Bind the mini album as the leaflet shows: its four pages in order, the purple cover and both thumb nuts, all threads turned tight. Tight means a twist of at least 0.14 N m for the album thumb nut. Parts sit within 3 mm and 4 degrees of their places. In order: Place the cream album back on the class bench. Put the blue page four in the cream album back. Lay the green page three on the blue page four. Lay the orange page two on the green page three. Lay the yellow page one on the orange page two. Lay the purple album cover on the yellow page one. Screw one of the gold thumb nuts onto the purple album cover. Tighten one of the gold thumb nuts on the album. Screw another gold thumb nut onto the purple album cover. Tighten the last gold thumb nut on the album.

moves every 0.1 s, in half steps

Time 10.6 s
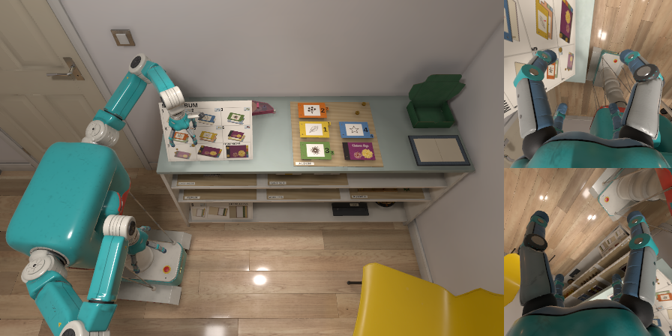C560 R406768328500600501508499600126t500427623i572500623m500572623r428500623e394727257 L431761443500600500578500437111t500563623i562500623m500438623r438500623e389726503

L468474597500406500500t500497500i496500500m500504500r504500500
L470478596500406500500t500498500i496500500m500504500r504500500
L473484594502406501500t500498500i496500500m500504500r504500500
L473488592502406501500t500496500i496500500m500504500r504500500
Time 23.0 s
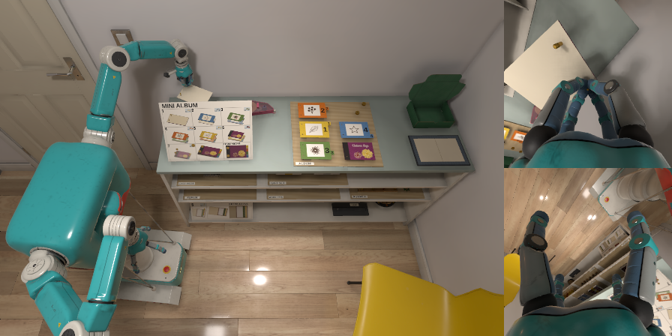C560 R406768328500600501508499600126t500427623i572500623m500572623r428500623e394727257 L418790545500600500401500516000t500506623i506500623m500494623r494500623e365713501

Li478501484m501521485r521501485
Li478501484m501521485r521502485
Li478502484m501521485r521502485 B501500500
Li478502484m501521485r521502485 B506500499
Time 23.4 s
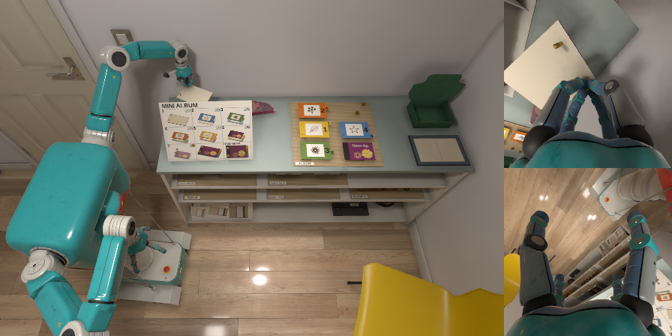C560 R406768328500600501508499600126t500427623i572500623m500572623r428500623e394727257 L418790545500600500401500516000t500506623i506500623m500494623r494500623e365712501

Li478502484m501521485r521502485 B514500499
Li478502484m501521485r521502485 B521500498
Li478502484m501521485r521502485 B528500496
Li478502484m501521485r521502485 B536500495
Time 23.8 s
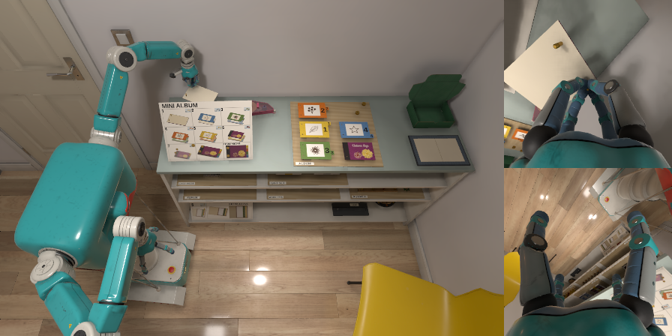C560 R415768327500600501508499600126t500427623i572500623m500572623r428500623e403727256 L427790544500600500401500516000t500506623i506500623m500494623r494500623e374712501

Li478502484m501521485r521502485 B543500494
Li478502484m501521485r521502485 B548499493
Li478502484m501521485r521502485 B553499493
Li478502484m501521485r521502485 B560499495
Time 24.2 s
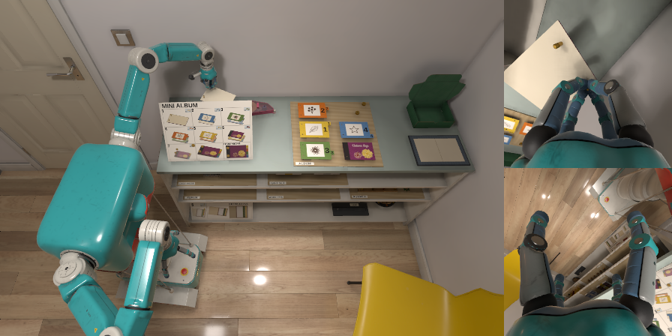C560 R435768324500600501511499599126t500427623i572500623m500572623r428500623e421727253 L451790540500600500402500518000t500506623i506500623m500494623r494500623e398712498

Li478502484m501521485r521502485 B563499496
Li478502484m501521485r521502485 B566499496
Li478502484m501521485r521502485 B569498496
Li478502484m501521485r521502485 B572498496
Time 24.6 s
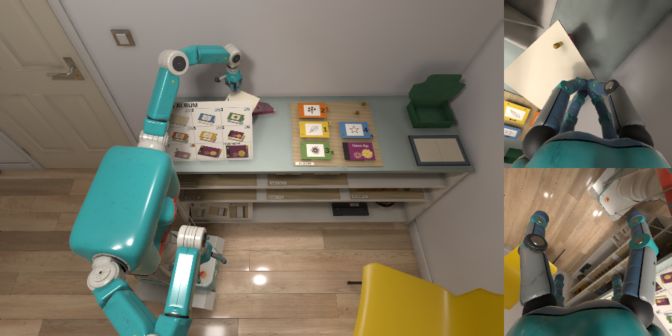C560 R462768319500600501513499599126t500427623i572500623m500572623r428500623e447727249 L483790535500600500402500520000t500506623i506500623m500494623r494500623e429712494

Li478502484m501521485r521502485 B572498497
Li478502484m501521485r521502485 B571498498
Li478502484m501521485r521502485 B570498498
Li478502484m501521485r521502485 B569498499
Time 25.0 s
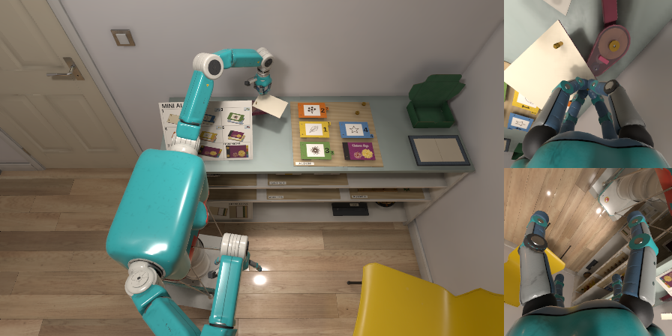C560 R488768314500600501515499599126t500427623i572500623m500572623r428500623e475727243 L514790529500600500403500522000t500506623i506500623m500494623r494500623e462712489

Li478502484m501521485r521502485 B567498500
Li478502484m501521485r521502485 B563498502
Li478502484m501521485r521502485 B558498504
Li478502484m501521485r521502485 B553498506
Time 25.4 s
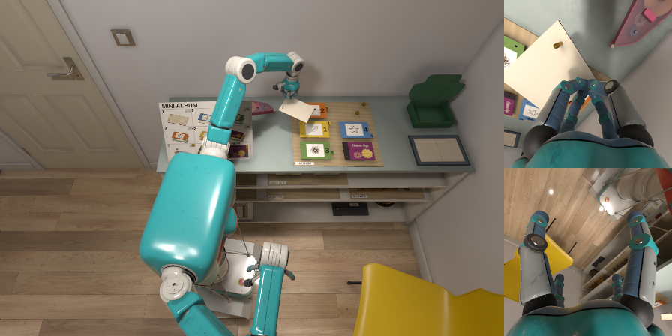C560 R518768307500600501518499598126t500427623i572500623m500572623r428500623e498727238 L550790521499600500403499525000t500506623i506500623m500494623r494500623e493712483

Li478502484m501521485r521502485 B548499507
Li478502484m501521485r521502485 B541499507
Li478502484m501521485r521502485 B535499506
Li478502484m501521485r521502485 B527499507
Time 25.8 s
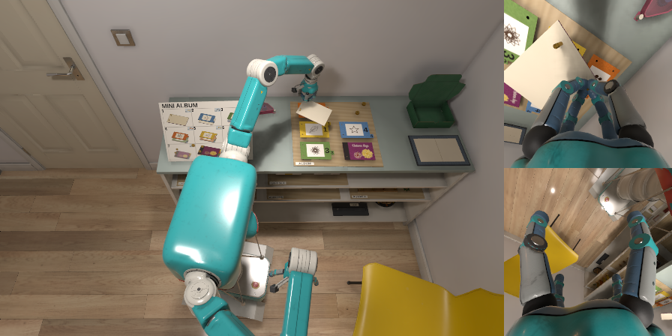C560 R534768303500600501518499598126t500427623i572500623m500572623r428500623e515727234 L567790518500600500403499526000t500506623i506500623m500494623r494500623e512712480

Li478502484m501521485r521502485 B520499508
Li478502484m501521485r521502485 B513499508
Li478502484m501521485r521502485
Li478502484m501521485r521502485
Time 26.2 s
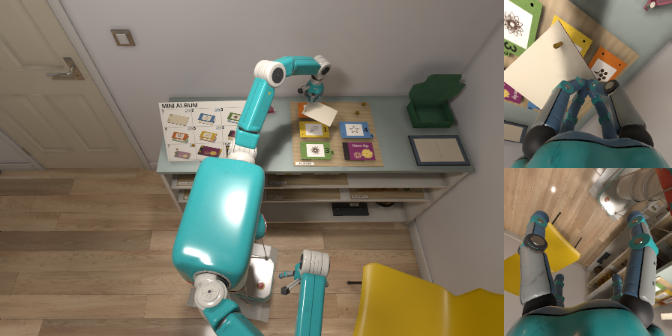C560 R542768302500600501518499598126t500427623i572500623m500572623r428500623e522727233 L574790517499600500403499526000t500506623i506500623m500494623r494500623e517712479

Li478502484m501521485r521502485
Li478502484m501521485r521502485
Li478502484m501521485r521502485
Li478502484m501521485r521502485
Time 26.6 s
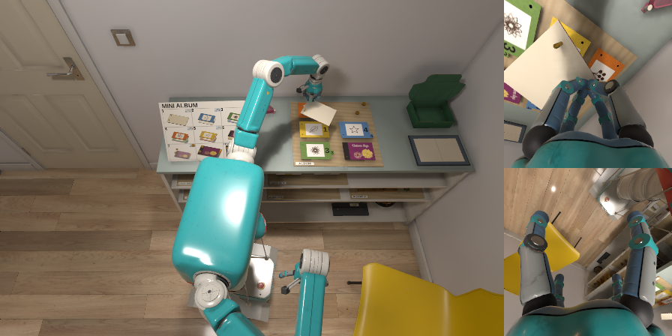C560 R542768303500600501517499598126t500427623i572500623m500572623r428500623e523727233 L573790517500600500403500525000t500506623i506500623m500494623r494500623e516712479

Li478502484m501521485r521502485
Li478502484m501521485r521502485
Li478502484m501521485r521502485
Li478502484m501521485r521502485
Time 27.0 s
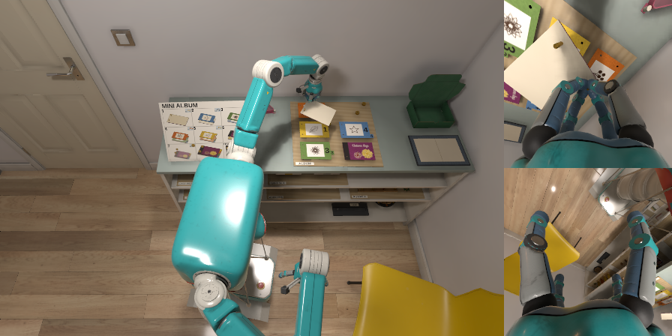C560 R541768303500600501517499598126t500427623i572500623m500572623r428500623e523727233 L572790517500600500403500525000t500506623i506500623m500494623r494500623e516712479

L498498500i478502484m501521485r521502485
L494500499500506500500i478502484m501521485r521502485
L490504496500512500500i478502484m501521485r521502485
L485508493498520502500i478502484m501521485r521502485
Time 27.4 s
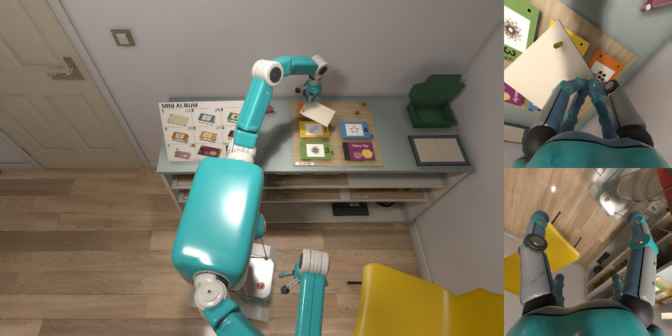C560 R541768303500600501517499598126t500427623i572500623m500572623r428500623e523727233 L572791517500600500404500529000t500506623i506500623m500494623r494500623e515712479

L479514492498528502500i478502484m501521485r521502485
L473520491498538502500i478502484m501521485r521502485
L468524488496544501500i478502484m501521485r521502485
L464526486495548503500i478502484m501521485r521502485
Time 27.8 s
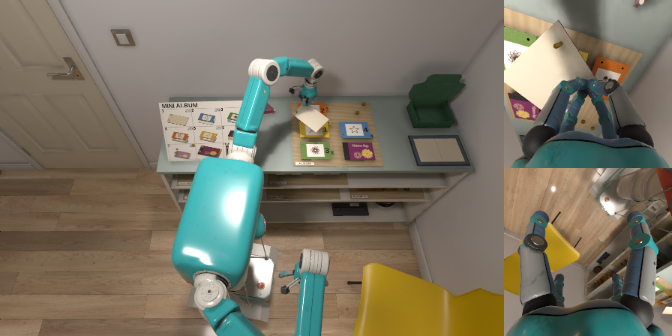C560 R541768303500600501517499598126t500427623i572500623m500572623r428500623e523727233 L566796515498600499416499553000t500506623i506500623m500494623r494500623e512711480

L464528486495550503500i478502484m501521485r521503485
L464526486496550501500i478503484m501521485r521503485
L464528486494550501500i478503484m501521485r521503485
L464526486494550501500i478503484m502521485r521503485
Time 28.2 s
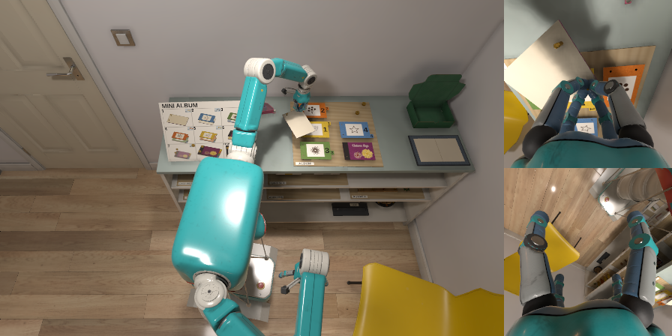C560 R541768303500600501517499598126t500427623i572500623m500572623r428500623e523727233 L559802511496600496441501581000t500506623i506500623m500494623r494500623e508711481

L464528486496550501500i478503484m502521485r521503485
L464528486496550501500i478503484m502521485r521503485
L466526486494550501500i478503484m502521485r521503484
L466526486494548501500i478503484m502521485r521503484
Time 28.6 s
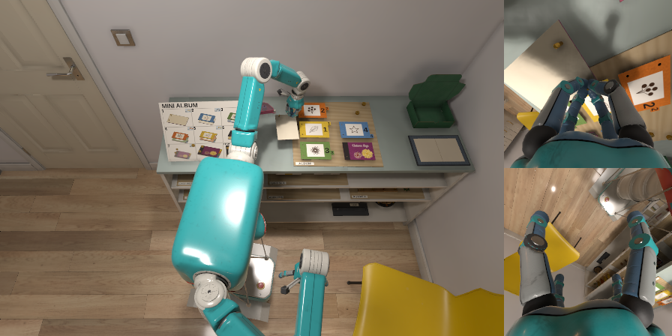C560 R541768303500600501517499598126t500427623i572500623m500572623r428500623e523727233 L551809508494600495476504597000t500506623i506500623m500494623r494500623e505711482

L466524486494546501500i478503484m502521485r521503485
L471520489494538499500i478503484m502521485r521503485
L479516492496530499500i478503484m502521485r521503485
L485512493498522500500i478503484m502521485r521503485
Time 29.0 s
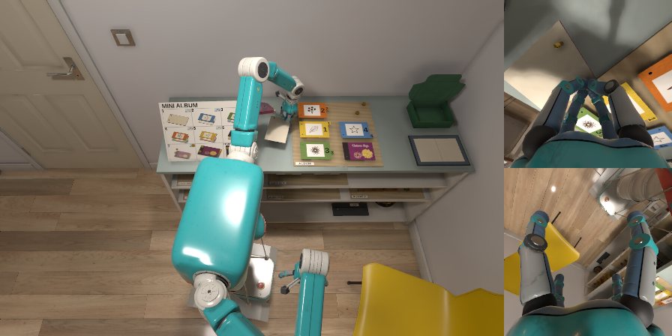C560 R541768303500600501517499598126t500427623i572500623m500572623r428500623e523727233 L546814506493600493502507600000t500506623i506500623m500494623r494500622e503712483

L490506496498514500500i478503484m502521485r521503485
L494500499i478503484m502521485r521503485
Li478503484m502521485r521503485
Li478503484m502521485r521503486
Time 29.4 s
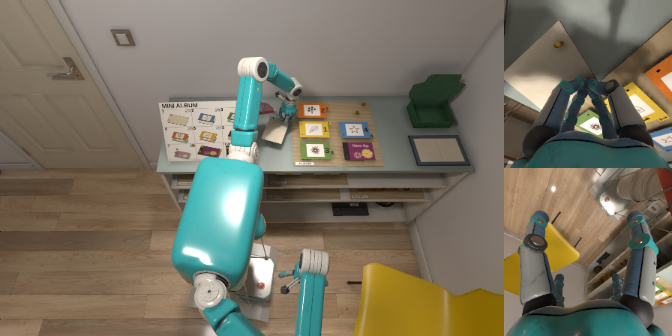C560 R541768303500600501517499598126t500427623i572500623m500572623r428500623e523727233 L544815505493599493511508599000t500506623i506500623m500494623r494500622e502712483

Li478503484m502521485r521503486
Li478503484m502521485r521503486
L498504500i478503484m502521485r521503485
L498510500500500502500i478503484m502521485r521503485
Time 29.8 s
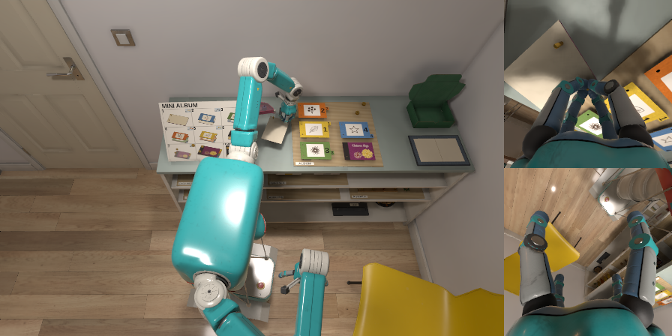C560 R541768303500600501517499598126t500427623i572500623m500572623r428500623e523727233 L544815505493599493511508599000t500506623i506500623m500494623r494500623e502712483

L500520500i478503484m502521485r521503485
L500526500500500502500i478503484m502521485r521503485
L498532500i478503484m502521485r521503485
L498534500502500502500t501486491i478503484m502521485r521503485
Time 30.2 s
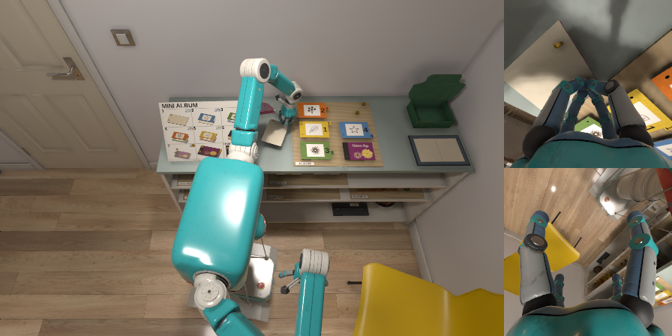C560 R541768303500600501517499598126t500427623i572500623m500572623r428500623e523727233 L544821505491599492511508599000t500506623i506500623m500494623r494500623e504716485

L500532500502500502500t501486491i478503484m502521485r521503485
L500528502t501486491i478503484m502521485r521503485
L500522502t501486491i478503484m502521485r521503486
L498514500t501486491i478503484m502521485r521503486
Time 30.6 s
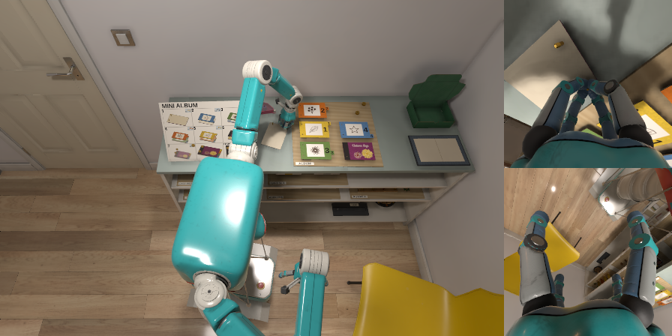C560 R541768303500600501517499598126t500427623i572500623m500572623r428500623e523727233 L544828505490599493511508599000t500506623i506500623m500494623r494500623e506720488

L498508500t501486491i478503484m502521485r521503486
Lt501486491i478503484m502521485r521503485
Lt501486491i478503484m502521485r521503485
Lt501486491i478503484m502521485r521503485
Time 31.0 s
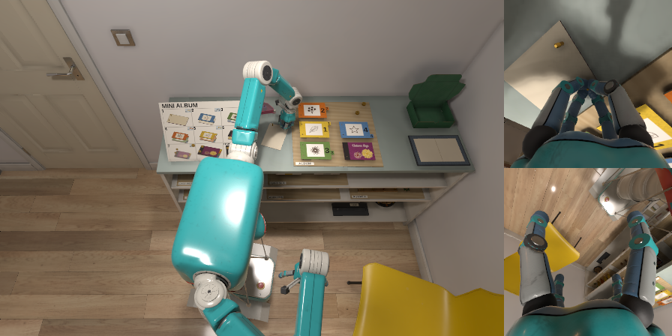C560 R541768303500600501517499598126t500427623i572500623m500572623r428500623e523727233 L544829505490599493511508599000t500506623i506500623m500494623r494500623e507721488

L498498500500500502500t501486491i478503484m502521485r521503486
Lt501486491i477503484m502521485r521503486
Lt501486491i477503484m502521485r521503486
Lt501486491i477503484m502521485r521503486
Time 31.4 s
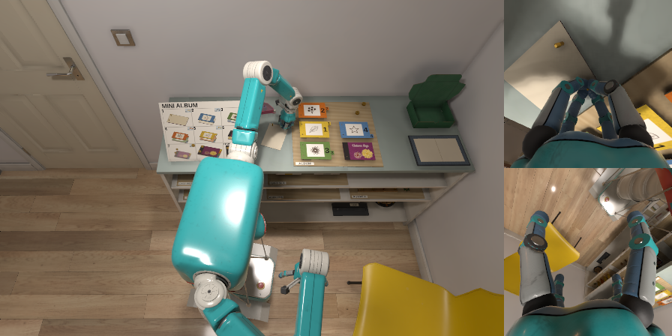C560 R541768303500600501517499598126t500427623i572500623m500572623r428500623e523727233 L544829505489599493511508599000t500506623i506500623m500494623r494500623e507721488

Lt501486491i477503483m502521485r521503485
Lt501486491i477503483m502521485r521503485
L498500500t501486491i477503483m502521485r521503485
Lt501486491i477503483m502521485r521503486
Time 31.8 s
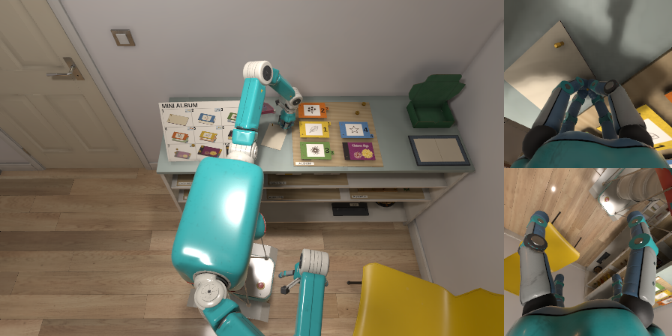C560 R541768303500600501517499598126t500427623i572500623m500572623r428500623e523727233 L544829505489599493511508599000t500506623i506500623m500494623r494500623e507721488

Lt501486491i477503483m502521485r520503486
Lt501486491i477503483m502521485r520503486
Lt501487492i478502484m502520486r520502487
Lt500493496i489502493m501510494r510502494
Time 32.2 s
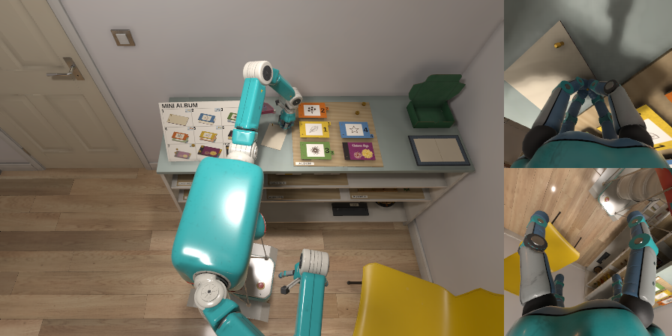C560 R541768303500600501517499598126t500427623i572500623m500572623r428500623e523727233 L544829505489599493511508599000t500506623i506500623m500494623r494500623e507721488

Lt500501500i501500500m500499500r500500501
Lt500502500i502500500m500498500r498500500
Lt500503500i503500500m500497500r497500500
Lt500503500i503500500m500497500r496500499
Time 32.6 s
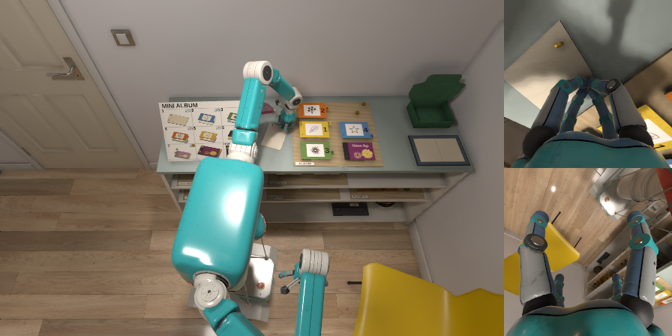C560 R541768303500600501517499598126t500427623i572500623m500572623r428500623e523727233 L544830505489599493511508599003t500509623i509500623m500492623r492500623e507721488

Lt500509500i509500500m500491500r491500500
Lm500491500r491500500
hold
hold
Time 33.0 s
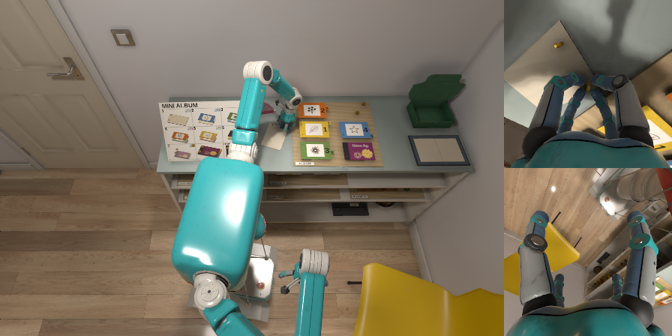C560 R541768303500600501517499598126t500427623i572500623m500572623r428500623e523727233 L544830505489599493511508599018t500516623i515500623m500485623r485500623e507721488

hold
L500494500
L500490500
L500480498
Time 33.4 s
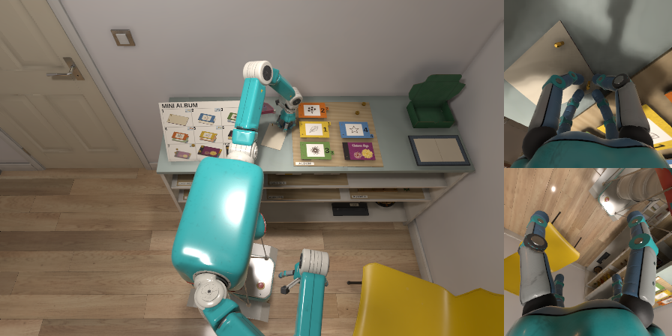C560 R541768303500600501517499598126t500427623i572500623m500572623r428500623e523727233 L544829505489599493511508599022t500518623i517500623m500482623r482500623e507721488

L501470496
L507462481500502498500
L514458464501504496500
L524456441501506496500
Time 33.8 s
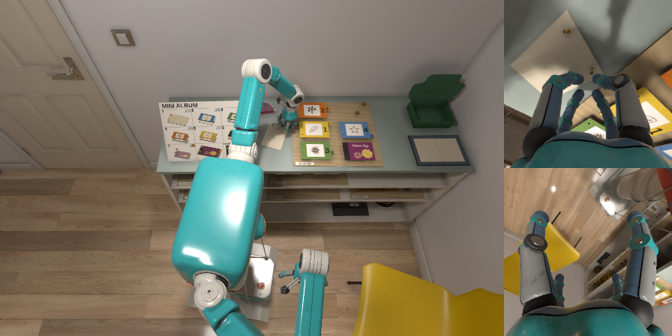C560 R541768303500600501517499598126t500427623i572500623m500572623r428500623e523727233 L546822501491599494513507599022t500518623i517500623m500482623r482500623e505715485

L534458423503508494500
L538460409503510494500
L541460402503510494500e501478480
L542460400503510492500
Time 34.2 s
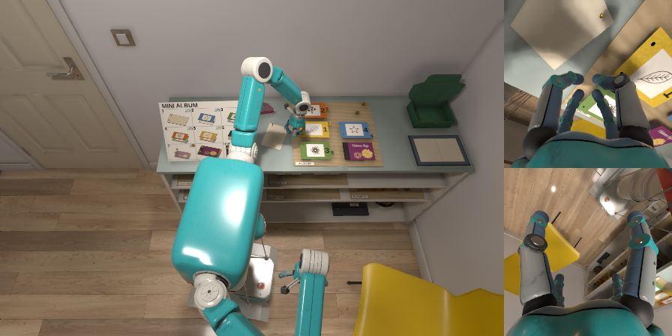C560 R541768303500600501517499598126t500427623i572500623m500572623r428500623e523727233 L553814485494600496519505598022t500518623i517500623m500482623r482500623e505709479

L542460398503510492500e505494493
L540462397501510494500e509506506
L536466397501508494500e519512505
L530470394501508496500e533512500
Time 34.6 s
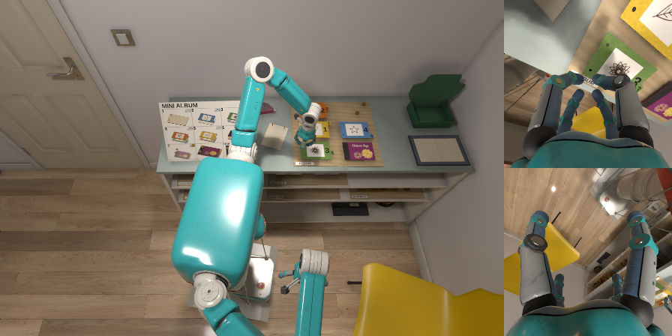C560 R541768303500600501517499598126t500427623i572500623m500572623r428500623e523727233 L562806463498600499526501597022t500518623i517500623m500482623r482500623e508708479

L525474391500508498500e545506487
L521476388500508498500e554492469
L519478388498510500500e560490460
L518478383498510500500e562498460
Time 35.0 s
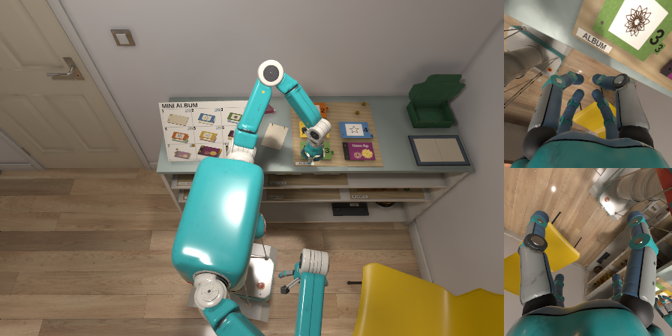C560 R541768303500600501517499598126t500427623i572500623m500572623r428500623e523727233 L567800436500600501533499594022t500518623i517500623m500482623r482500623e519707472

L518478385498508500500e562504458
L516478385498508500500e561506454
L516478385496508499500e561510450
L514480397496508499500e555514453
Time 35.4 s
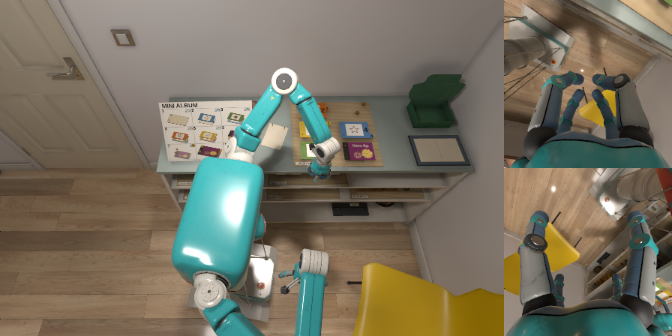C560 R541768303500600501517499598126t500427623i572500623m500572623r428500623e523727233 L571796411500600501538499592022t500518623i517500623m500482623r482500623e533709462

L513482415498506500500e552528468
L510486433498504500500e552552491
L506490452498504500500e548564506
L503492470e533554510
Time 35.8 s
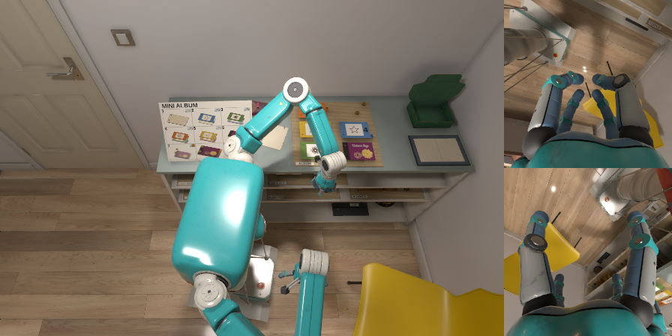C560 R541768302500600501517499598126t500427623i572500623m500572623r428500623e523727233 L573793397499600501541500591022t500518623i517500623m500482623r482500623e544718458

L500492486e517532507
Le502502500
L500498500
hold
